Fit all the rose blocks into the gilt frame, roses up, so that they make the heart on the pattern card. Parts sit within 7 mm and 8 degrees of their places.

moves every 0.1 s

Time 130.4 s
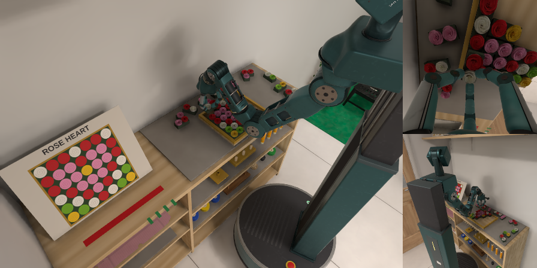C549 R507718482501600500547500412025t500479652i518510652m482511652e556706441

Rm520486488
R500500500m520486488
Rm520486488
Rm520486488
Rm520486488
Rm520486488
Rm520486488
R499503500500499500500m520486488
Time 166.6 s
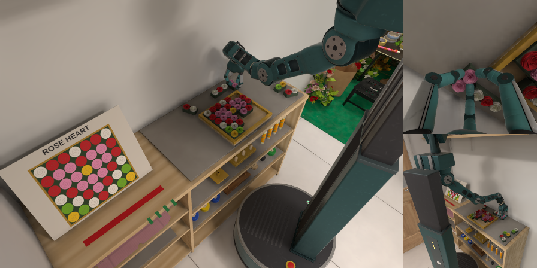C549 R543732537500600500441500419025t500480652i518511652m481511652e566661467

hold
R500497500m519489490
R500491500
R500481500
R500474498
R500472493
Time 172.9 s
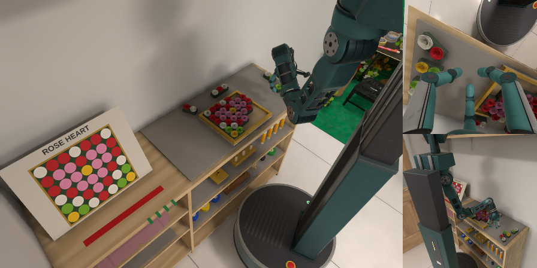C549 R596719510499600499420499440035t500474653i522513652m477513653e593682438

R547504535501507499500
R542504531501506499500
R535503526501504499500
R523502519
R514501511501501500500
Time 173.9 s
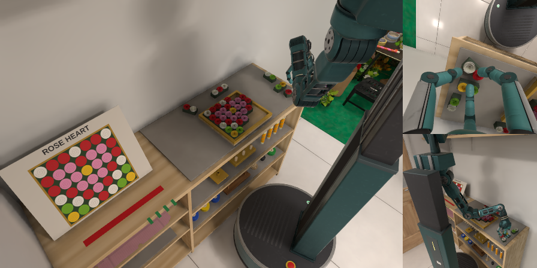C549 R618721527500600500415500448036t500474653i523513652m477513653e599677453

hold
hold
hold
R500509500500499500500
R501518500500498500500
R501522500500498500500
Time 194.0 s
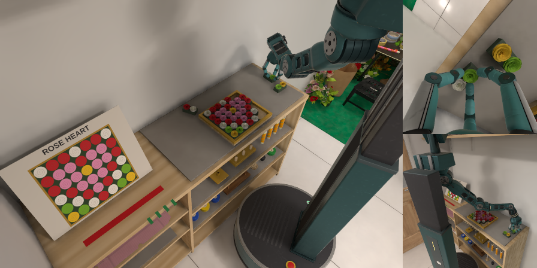C549 R594731555500600501441500420029t500478653i521512652m481511653e590661476

Rt500513496i487492495m510494495
Rt500518493i480488491m517490491
Rt500519491i478487488m519489488
Rm519489489
R500501500
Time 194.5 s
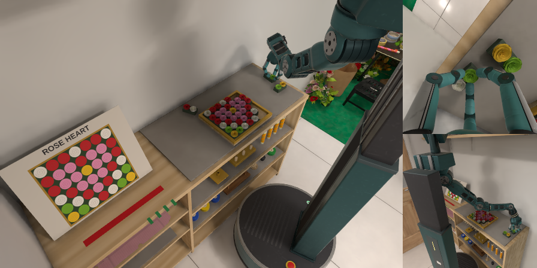C549 R594732555500600500441500420025t500480653i520511652m483510651e590661476

Rm518490490
R500498500
R500492499
R500481500t500515493i482489491m515491492
R499473499t500513495i485491493m512493494
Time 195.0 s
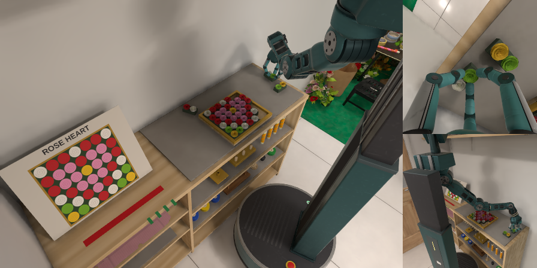C549 R594728555500600500441500420025t500480653i520511652m483510652e591662475

R497471494i485490493
R493474486t500514494i484489492m513493493
R488479472t500516493i482488491m515491492
R483485459499501500500t500518492i480487489m517490491
R478491449t500518491i479486488m518490490
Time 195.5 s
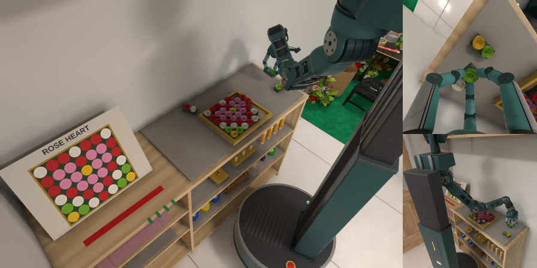C549 R590716544500600501440501420025t500480653i520511652m483510652e589670465

R475495443i479486488
R473498440i479486488
R473501440499499500500i479486488
R474504441499498500500i479486488
R475506442499497500500i479486488
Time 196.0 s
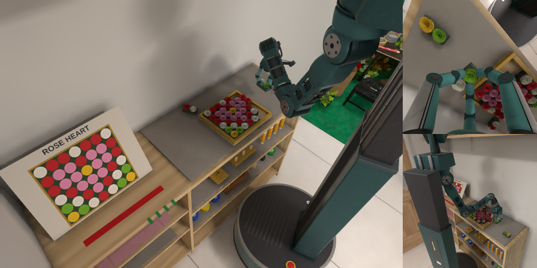C549 R576715513500600501441501419025t500480653i520511652m483510652e587681441

R477507446499496500500i479486488
R480507454499496500500i479486488
R485506468499496500500i479486488
R491504481i479486488
R496503491t500515493i482487490m515492492
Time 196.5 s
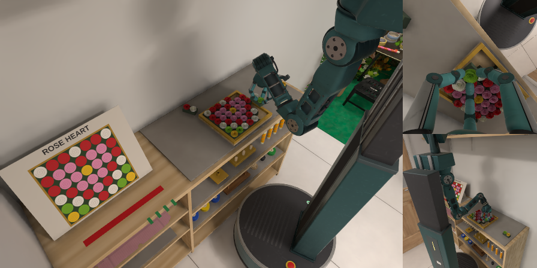C549 R568717493500600501446501416025t500480653i520511652m483510652e591685426

Rt500513494i485489492m512494494
Ri485489492
Ri485489492
Ri485489492
Ri486489492
Ri486489492
Ri486489492
R500500500500499500500i486488492
R500502501500497500500i486488492
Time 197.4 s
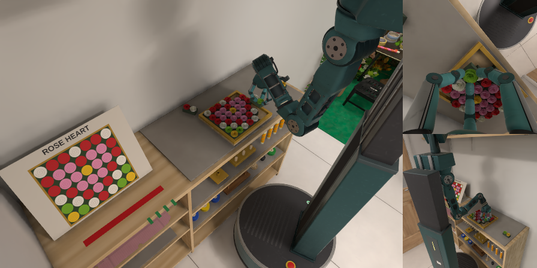C549 R567718492500600500447500415025t500480653i520512652m483510652e591685425

R500506502500496500500t501513494i486488492
R500510502t501513494i486488492
R500511501500499500500t501513494i486488492
R498511500i486488492m512494494
R496510499i486488492m512494494
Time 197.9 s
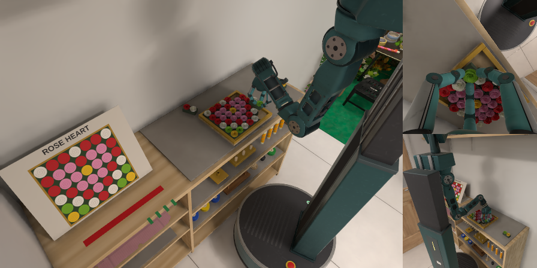C549 R567723493500600500450500413026t500480653i520512652m483510652e592685424

R497510499i486488492m512494494
R499510500t501514494i486488492m512494494
R501510500t501514494i486488492m512494494
R501509500t501514494i486488492m512494494
R501506500t501514494i486488492m512494494
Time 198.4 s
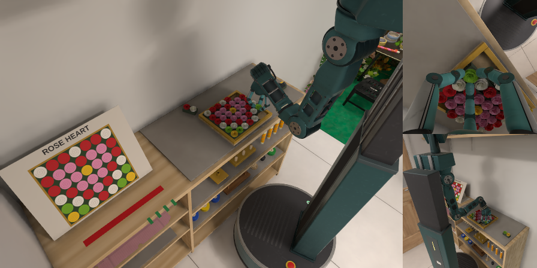C549 R567728492500600500450500413025t500480653i520512652m483510652e592685423

R500503500t501514494i486488492m512494494
Rt501514494i486488492m512494494
R500501500t501514494i485488492m511494494
Rt501514494i485488492
Rt501514494i485487492m513494494
Rt501512495i488490493m510495495
R500500500t500504498i496496498m504498498
R500499500t500499500i501500500m499500500
Rt500499500m499501500
Rt500498500i501501500m498501500
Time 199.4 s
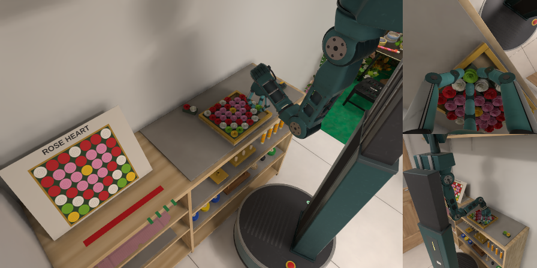C549 R567728492500600500450500413029t500478653i521512653m481511652e592685423

Rt500498500i502501500m498501500
R500498500t500497500i503502500m496502500
R500493500
R500487500t500497500i501500500
R504484504i499499500
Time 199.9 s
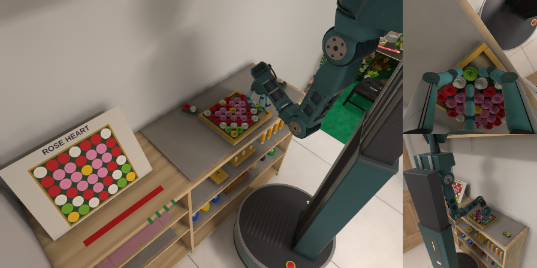C549 R567726492500600500450500413036t500474653i524514653m478513652e592685423

R509483510500501500500m500500501
R516486520500503500500t500500499
R523490530500504500500
R531494538500504500500
R536496544500504500500
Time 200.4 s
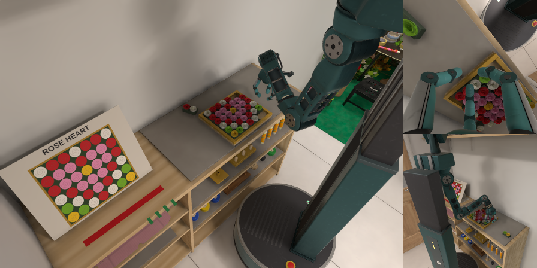C549 R576719504500600500446500416036t500474652i523513653m478513653e590684432

R538499546500504500500
R538500546m499500500
R537502546
R537503545
R533504540
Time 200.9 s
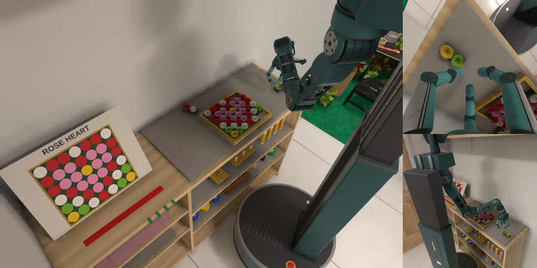C549 R596720529499600499443499418036t500474652i523513653m477513653e593678451

R527504533
R518504523501499499500
R511502514
R505501506
R501500502501500500500
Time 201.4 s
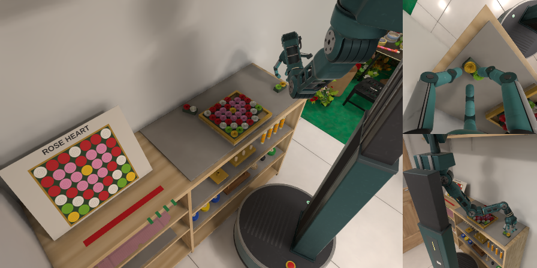C549 R605721540500600499444500417036t500474652i523513653m477513653e596673460

hold
hold
hold
R500509499
R500518498500501500500
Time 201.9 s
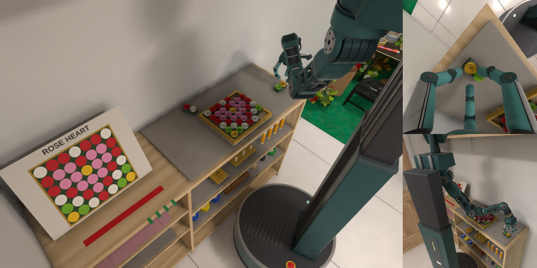C549 R605724540500600500444500417036t500474652i523513653m477513653e596673460

R501522498
R500520500
R500515500
R500509500
hold
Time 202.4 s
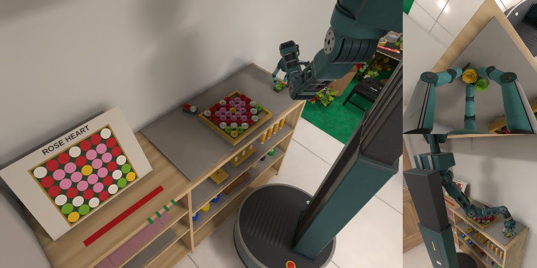C549 R605732539500600500443500418036t500474652i523513653m477513652e596674459

hold
hold
Rt500502500i497498500m502499500
Rt500504500i495497500m504498500
Rt500504500
Rt500504500i495497500m504498500
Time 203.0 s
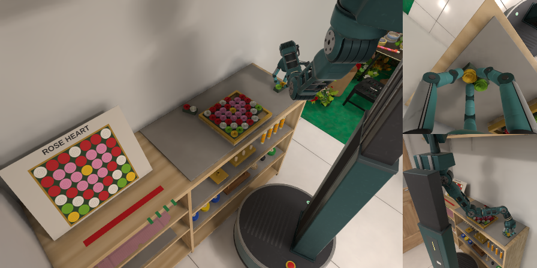C549 R605731539500600500443500418029t500477653i520511653m480511652e596674459

Rt500499500i500500499m504498500
Rt500499500i500500499m504497500
Rt500504498i494496497m504498498
Rt500511496i485492494m511494494
Rt500517493i479488489m518490489
Rt500512496i484491493m514492493
Ri484491492
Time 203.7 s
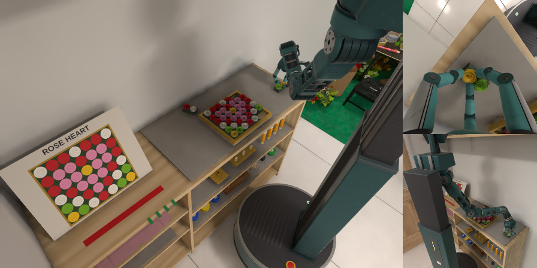C549 R605732539500600500443500418026t500478652i519511652m483510651e596674459

R500501500
Rt500511495
R500498500
R500492500t500513494i482490491m515491492
R500482500t500511495i484491492m513493493
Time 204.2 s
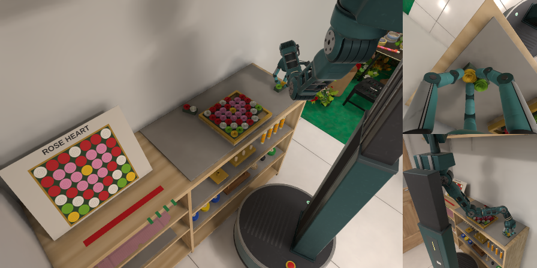C549 R605730539500600500443500418026t500478652i519511652m483510652e596674459

R499474499
R496471495m513493494
R492473489
R486479477500501500500t500512495i482491491m514492493
R480485466499502500500t500514494i481490490m516491492
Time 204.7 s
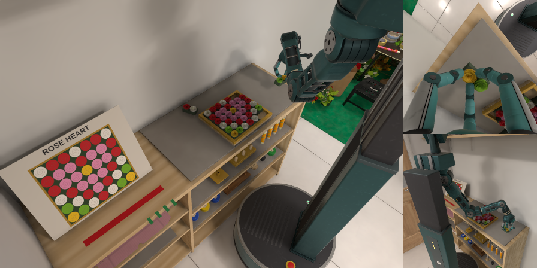C549 R602717534500600501443501418026t500478652i519511652m483510652e595676455

R473491457499502500500t500515493i479488488m518490490
R470494451t500516493i478488488
R468498447i478488488m518490490
R468501447i478488488
R468504448499498500500
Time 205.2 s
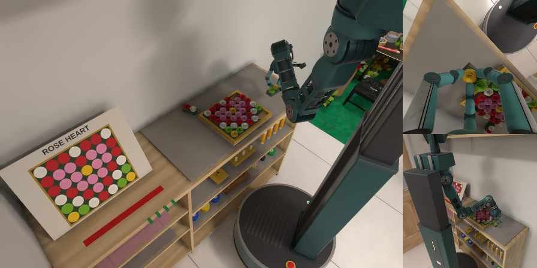C549 R587714509500600501441501419025t500478652i518511652m483510652e592683436

R469506449499497500500
R472508454499496500500
R476508461499496501500
R483506473499497501500
R490503484499498500500i477488487
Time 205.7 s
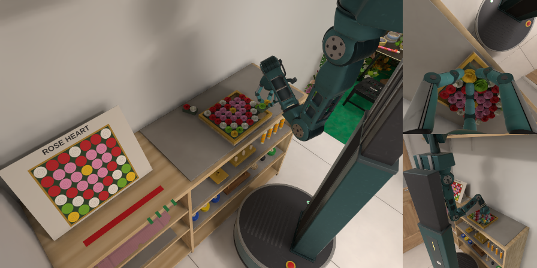C549 R574717487500600501446501416025t500478652i518511652m483510652e595685419

R496501493t500514494i480490490m515492492
Rt500511495i483492492m512493494
Ri483492492
Ri483492492
Ri483492491
Ri483492491
Ri483492491
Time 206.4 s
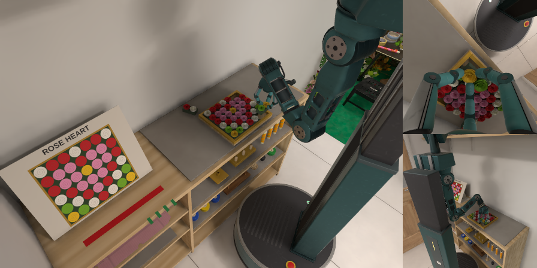C549 R573718486500600500447500415026t500478652i519511652m483510652e595685419

Ri483492492
R500501500i483492492
R500503500i483492492
R500506499i483492492m512494495
R500510499i482492492
R500512499i482492491
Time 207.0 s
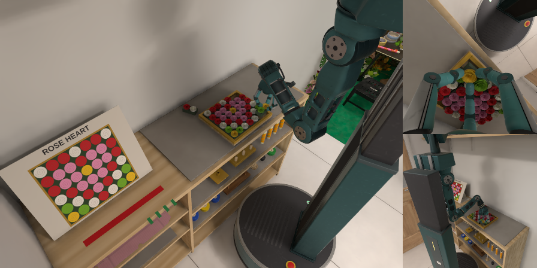C549 R573721485500600500447500415026t500478652i519511652m482510652e596685418

R498511500i482492491
R495510500i482492491
R496510500i482492491
R499510500i482492491
R501511499500500501500t500513495i481492491m512493494
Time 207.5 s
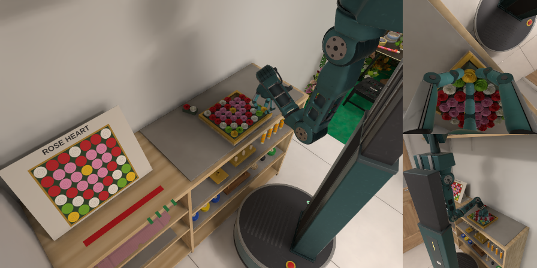C549 R572726485500600500447500415026t500478652i518511652m482510652e596685417

R501509500t500512495i482492491
R501506500i482492491
R500503500i482492491
Ri482493491
Ri482493491
Rt500513494i480491490m513493493
Rt500515493i478490488m515491492
Rt500512495i482492491m512493494
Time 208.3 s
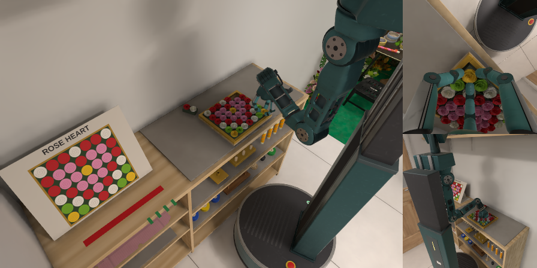C549 R572729485500600500447500415025t500478652i518511652m483510652e597685416

R500500500t500504499i494497498m504498499
R500499500t500499500i501500500m499500500
Rt500499500i501501500m499501500
Rt500498500i501501500m498501500
Rt500498500i502501500m498501500
R500499500t500498500m498501500
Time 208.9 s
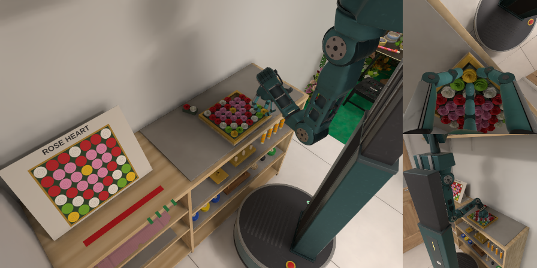C549 R572728485500600500447500415031t500475653i521512653m481511652e597685416

R500493500m498501500
R498487501t500500499m498501500
R493484501500498500500m498501500
R485484501500496500500t500499500i501500499
R470486503500492500500
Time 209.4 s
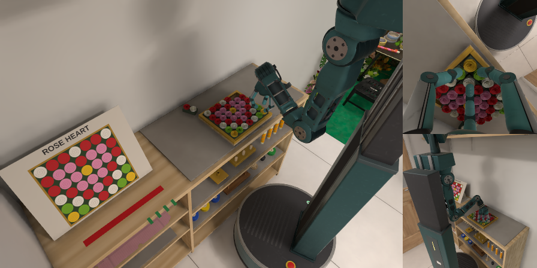C549 R568721486500600501450500413035t500474652i522513653m478513652e595685418

R456490504500489500500t500499501
R444494505499487500500
R437496506499487500500m499500500
R435498506500488500500
R435499506500490500500
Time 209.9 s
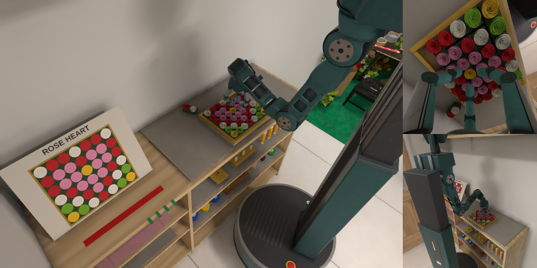C549 R540719488501600500469500405036t500473653i523513652m478513652e581683430

R436500506500491501500
R435501506500492501500
R435503506500493501500
R436504506500495501500
R442504506500496501500
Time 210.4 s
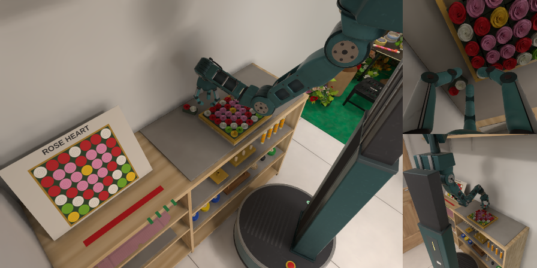C549 R503720491501600499483500402036t500473653i523513652m477513652e558673440

R450503505501497501500
R465502504501498501500
R479502502
R491501501
hold
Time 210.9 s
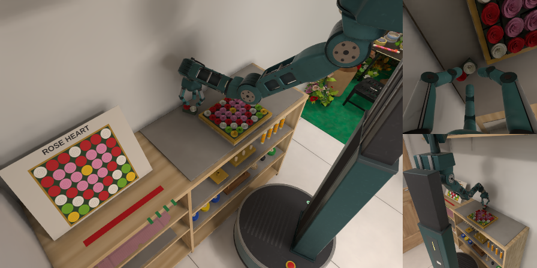C549 R490721492501600500485500401036t500473653i523513652m477513652e545662444

R500500501500500501500
hold
R501500500
hold
hold
hold
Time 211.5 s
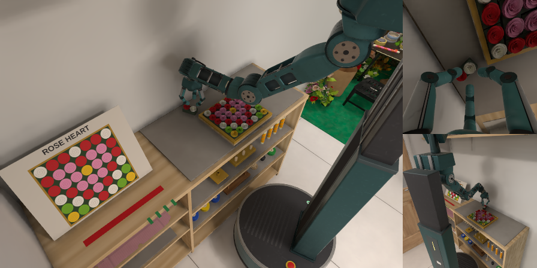C549 R490721493500600500485500401036t500473653i523513652m477513652e546663444

R500509500
R500518501
R500522500500501500500
R499520500
R500515500
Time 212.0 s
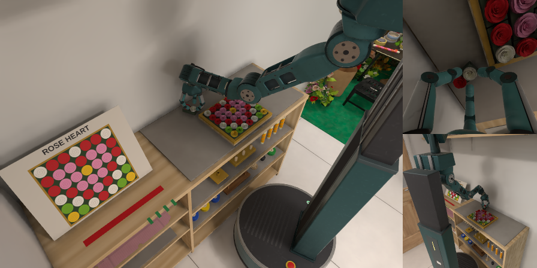C549 R490729493500600500484500401036t500473653i523513652m477513652e545662444

R500509500
hold
hold
hold
Rt500506500i496498501m503498501
hold
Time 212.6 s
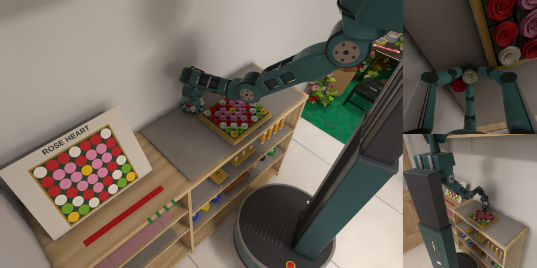C549 R490732493500600500484500401035t500474653i522513652m478513652e544661444

Rt500506500i496498500m504498500
Rt500501500i495497500m505497500
Ri499499499
Rt500506498i495497498m505497498
Rt500513495i487492493m512493494
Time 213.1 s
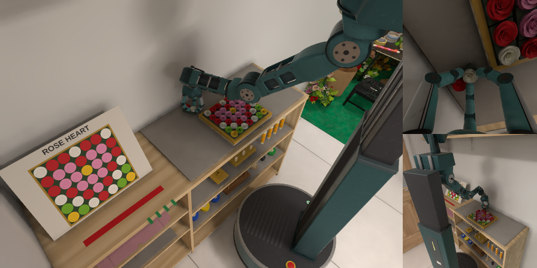C549 R490731493500600500484500401028t500478653i519511653m481511653e544661444

Rt500518492i480488489m519489489
R500502500t500518491i479488488m520488488
R500502500
R500500500
R500495500
R500487500
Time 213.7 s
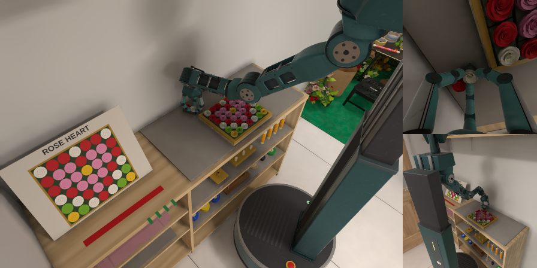C549 R490731493500600500484500401025t500479653i518510652m482511652e544662444

R500477500
R501472501500502501500
R503471502501506502500
R506476506503513504500
R509483509504521507500
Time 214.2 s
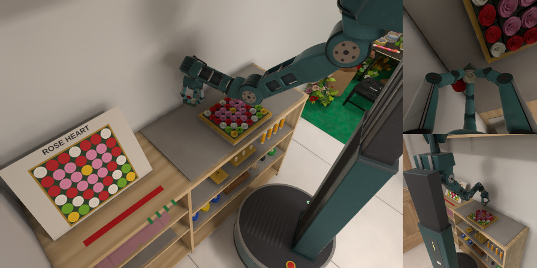C549 R491718494497600502475501403025t500479653i518510652m482511652e547664444

R512489512505528510500
R514492514505534513500
R515494515505536515500
R515495514504537516500
R514495514502536517500
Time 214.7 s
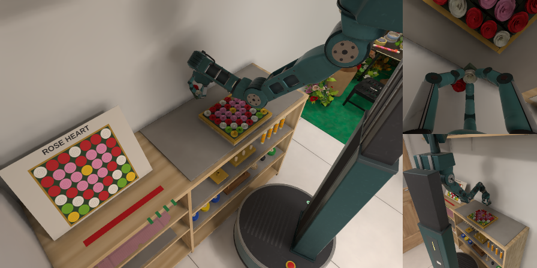C549 R497714500480597516430498429025t500479653i518510652m482511652e552667444

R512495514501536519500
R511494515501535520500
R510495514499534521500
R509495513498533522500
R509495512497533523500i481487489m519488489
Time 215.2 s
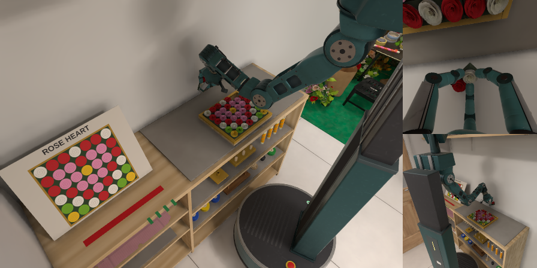C549 R502711508463586535407467484025t500479653i518510652m482511652e559671446

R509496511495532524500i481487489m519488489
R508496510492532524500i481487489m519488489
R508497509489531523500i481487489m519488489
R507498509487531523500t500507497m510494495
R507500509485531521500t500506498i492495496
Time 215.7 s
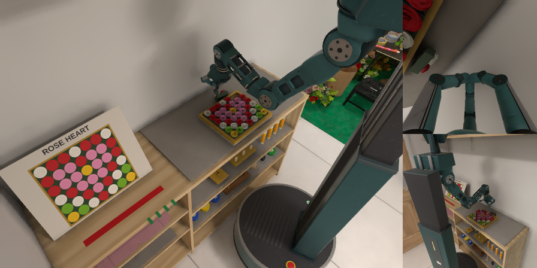C549 R507709514454573550441433545000t500492647i506503646m494504646e566673448

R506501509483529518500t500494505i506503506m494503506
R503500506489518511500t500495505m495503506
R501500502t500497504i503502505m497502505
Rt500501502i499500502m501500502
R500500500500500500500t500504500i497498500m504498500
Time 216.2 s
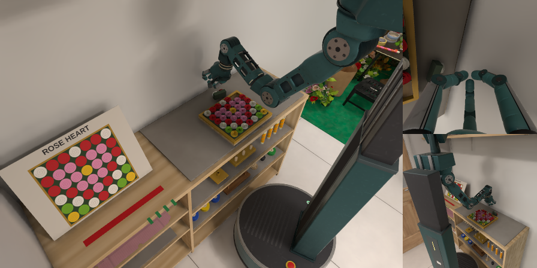C549 R508709517456574551468434568008t500488652i510506653m489506653e568673450

R500500500t500505500i495497500m505497500
Rt500498500i502501500m498501500
R502499500498502502500t500491500i508505500m492505500
R505499499496506504500t500485500i513508500m487508500
R510498499491512507500t500482500i516509500m484509500
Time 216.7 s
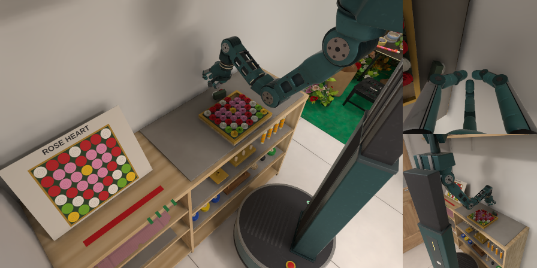C549 R509708517456574551473435571016t500483652i514508652m486508652e569673450

R515498500486518510500t500482500i517510500m483510500
R517498502482524512500t500482500i517510500m483510500
R518500504478528511500t500482500i517510500m483510500
R517502505475529507500t500482500i517510500m483510500
R516504506474528503500t500484500i515509500m485509500
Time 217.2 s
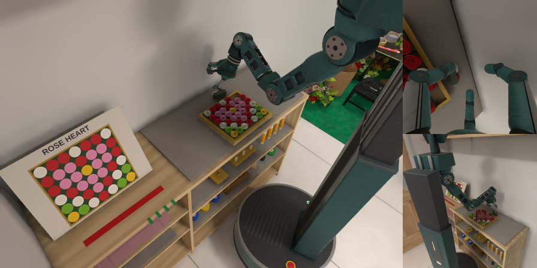C549 R518708518463583542519463591073t500455653i538522653m462522653e574673455

R512507508473527498500
R507508511472527495500
R501508515476523493500
R497507516481518493500
R497504513488512495500
